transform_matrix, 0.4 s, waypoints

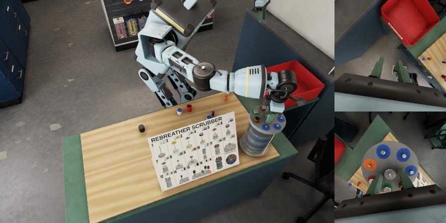R 669 -330 282, 0 0 -100, 27 -96 0, 46. L 453 312 374, 25 -4 -97, -14 -99 0, 34. Base. Camera 597 -1059 1084, -34 53 -78, 87 49 -5
right matrix: 0.962 0.273 0.000 0.669 0.273 -0.962 -0.001 -0.330 0.000 0.001 -1.000 0.282; gripper: 0.046
left matrix: 0.957 -0.138 0.253 0.453 -0.133 -0.990 -0.040 0.312 0.256 0.004 -0.967 0.374; gripper: 0.034
base: 0.000 0.000 0.000

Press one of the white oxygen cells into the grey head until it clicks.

right matrix: 0.995 0.087 0.049 0.638 0.087 -0.996 0.003 -0.323 0.049 0.002 -0.999 0.337
